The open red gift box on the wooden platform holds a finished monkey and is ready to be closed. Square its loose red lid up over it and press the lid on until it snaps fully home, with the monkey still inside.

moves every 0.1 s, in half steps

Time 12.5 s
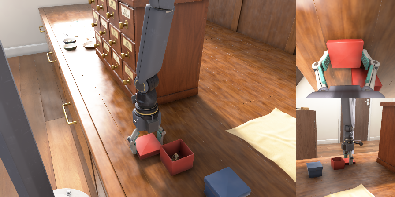C533 R500634385500600500590500543077e505503377

hold
hold
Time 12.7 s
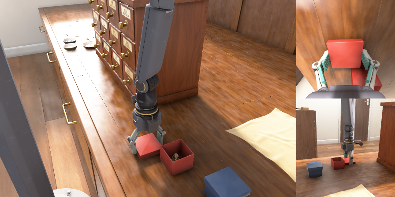C533 R500634385500600500590500543077e505503377

hold
R500472500
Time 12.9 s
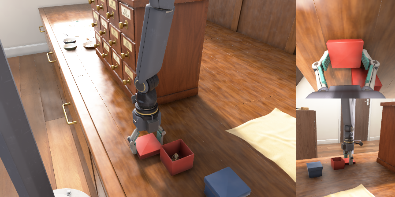C533 R500634385500600500590500543077e505503377

R500442500
R503420499
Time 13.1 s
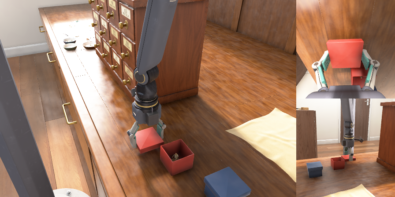C533 R500626386500600500590500543077e508498375

R507412494
R534432474
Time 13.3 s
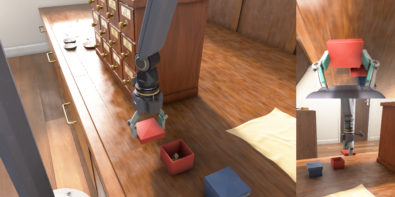C533 R501618385500600500590500543077e511488373

R561462453
R576486444
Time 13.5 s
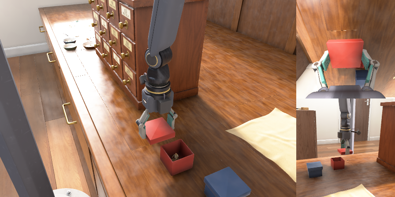C533 R508614380500600500590500543077e512483372

R576502444
R560512455
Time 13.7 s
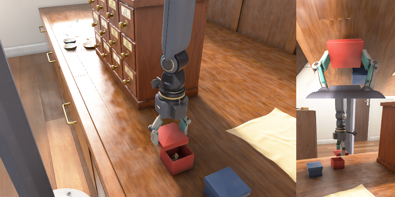C533 R518614372500600500590500543077e512482372

R542518469
R521512485
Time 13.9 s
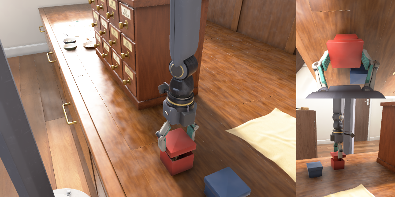C533 R522616370500600500590500543077e512485372

R506504496
hold
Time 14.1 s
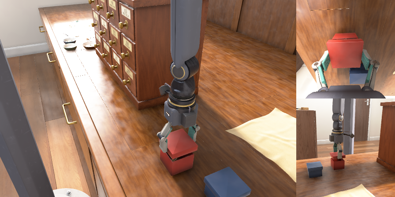C533 R522616370500600500590500543077e512485372

hold
R500500500
R500504500
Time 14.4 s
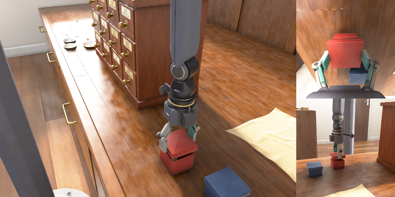C533 R522617370500600500590500543077e512486372

R500508500
R500510500
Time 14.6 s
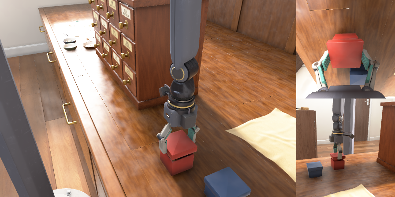C533 R522617370500600500590500543077e511486372

R502510501
R500510500
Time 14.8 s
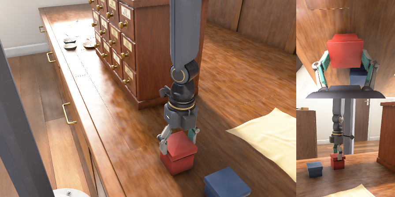C533 R522618370500600500590500543077e511488373

R500510500
R500510500
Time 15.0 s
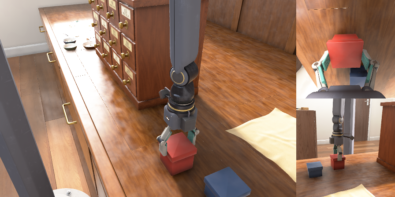C533 R522620370500600500590500543077e511489373

R500510500
R500510500
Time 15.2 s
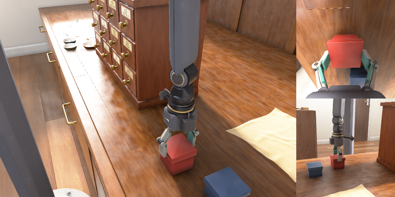C533 R522621370500600500590500543077e511490373

R500510500
R500510500
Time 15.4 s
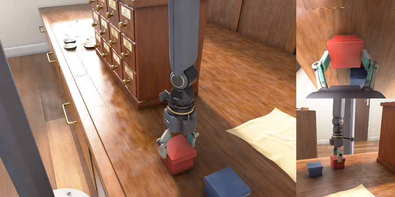C533 R522622370500600500590500543077e510491373

R500510500
R500510500
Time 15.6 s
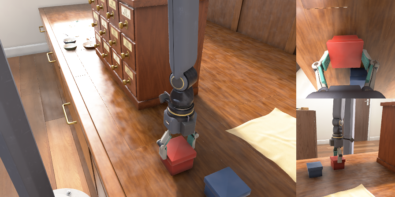C533 R522623370500600500590500543077e510492373

R500510500
R500510500
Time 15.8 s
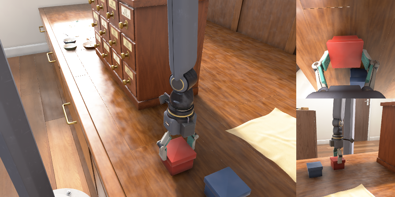C533 R522624370500600500590500543077e510494374

R500510500
hold
R500500500
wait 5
R500500500500500500519
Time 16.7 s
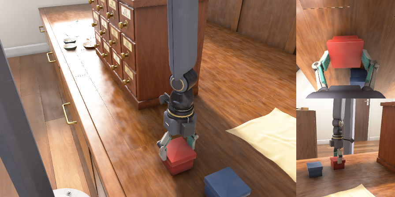C533 R522624370500600500590500543077e509494374

hold
hold
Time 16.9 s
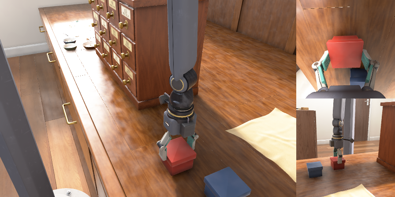C533 R522624370500600500590500543079e509494374

hold
hold
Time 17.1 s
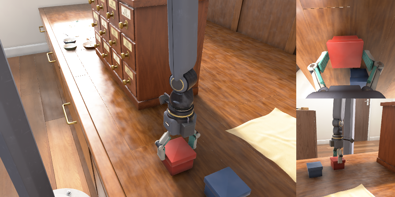C533 R522624370500600500590500543092e509494374

hold
hold
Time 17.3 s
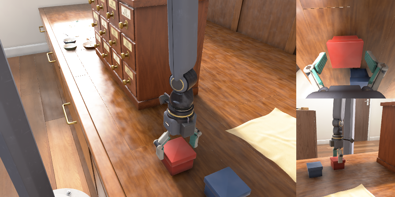C533 R522624370500600500590500543096e509494374

R500486500
R500466500
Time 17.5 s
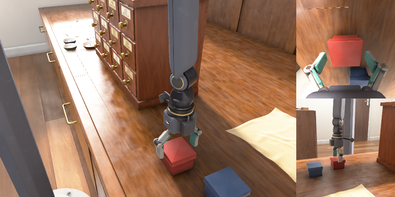C533 R522622370500600500590500543096e510492373

R497448501
R496438500
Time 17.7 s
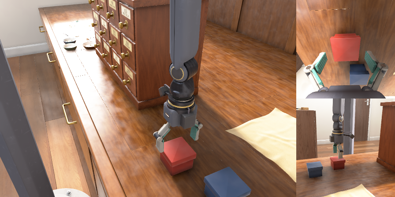C533 R521615370500600500590500543096e511486372

R492434499
R487434501
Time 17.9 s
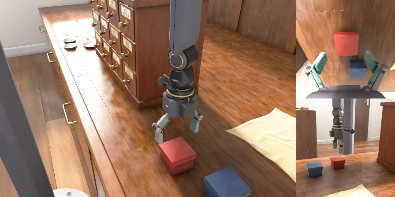C533 R520608370500600500590500543096e513479371

R486442503
R487452501
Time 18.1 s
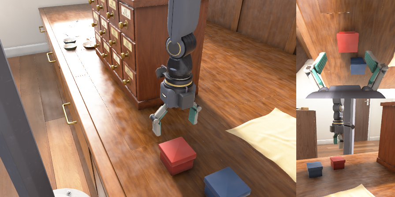C533 R519602370500600500590500543096e513472369

R489470500
R496488500
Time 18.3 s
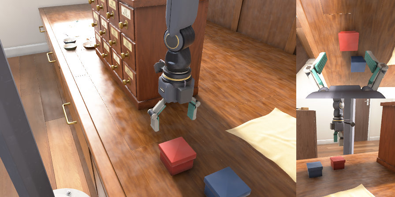C533 R518599370500600500590500543096e513468369

hold
hold
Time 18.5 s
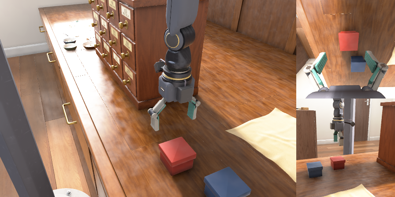C533 R518599370500600500590500543096e513468369

hold
hold
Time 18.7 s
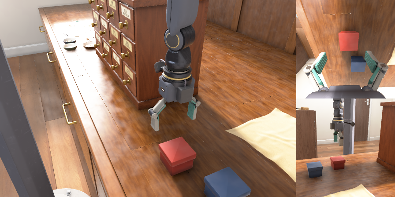C533 R518599370500600500590500543096e513468369

hold
hold
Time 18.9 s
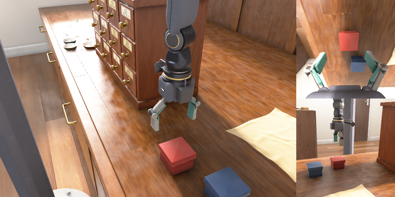C533 R518599370500600500590500543096e513468369

hold
hold
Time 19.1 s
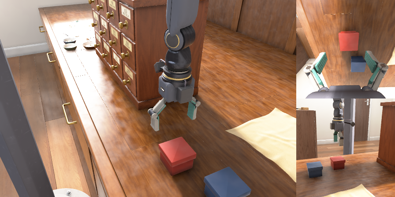C533 R518599370500600500590500543096e513468369

done
